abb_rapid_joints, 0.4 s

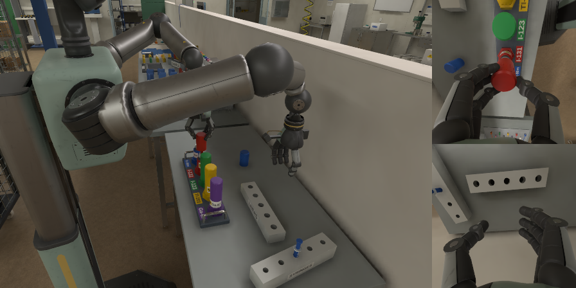R joints 112 25 -123 80 -71 24 63, 619 -204 220, 0 0 -100, 17 98 0, 55, tips 0 -37 145, 23 35 146, 0 35 147, -23 35 147. L joints 115 32 -114 125 -70 8 166, 439 132 211, 6 0 -100, -97 25 -6, 37, tips 0 28 144, 23 -16 146, 0 -27 146, -23 -9 147. Torso joints 827. Base. Camera 84 -775 721, 37 79 -49, 91 -41 2
T_ROB_R: MoveAbsJ [112.2,25.1,-122.6,80.2,-70.6,23.5,63.4], vmax, fine, tool0;
T_ROB_R: g_MoveTo 55.0;
T_ROB_R: Set_thumb [0.0,-37.4,144.7];
T_ROB_R: Set_index [23.0,35.1,146.1];
T_ROB_R: Set_middle [0.0,35.3,146.7];
T_ROB_R: Set_ring [-23.0,35.0,146.6];
T_ROB_L: MoveAbsJ [114.7,32.1,-113.7,124.7,-70.0,7.9,165.6], vmax, fine, tool0;
T_ROB_L: g_MoveTo 36.6;
T_ROB_L: Set_thumb [0.0,27.5,144.2];
T_ROB_L: Set_index [23.0,-16.2,146.1];
T_ROB_L: Set_middle [0.0,-26.8,146.2];
T_ROB_L: Set_ring [-23.0,-9.4,147.2];
Set_torso [827.1];
Set_base [0.0,0.0,0.0];

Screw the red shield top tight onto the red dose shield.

T_ROB_R: MoveAbsJ [112.2,25.2,-122.6,80.4,-70.6,23.4,63.4], vmax, fine, tool0;
T_ROB_R: g_MoveTo 54.6;
T_ROB_R: Set_thumb [0.0,-37.2,144.6];
T_ROB_R: Set_index [23.0,35.7,146.1];
T_ROB_R: Set_middle [0.0,34.9,146.7];
T_ROB_R: Set_ring [-23.0,35.1,146.9];
T_ROB_L: MoveAbsJ [110.7,31.4,-115.5,123.7,-68.6,3.1,165.0], vmax, fine, tool0;
T_ROB_L: g_MoveTo 21.7;
T_ROB_L: Set_thumb [0.0,-1.5,133.0];
T_ROB_L: Set_index [23.0,-0.2,140.0];
T_ROB_L: Set_middle [0.0,-10.7,141.1];
T_ROB_L: Set_ring [-23.0,6.1,139.8];
Set_base [-0.1,-0.1,0.0];
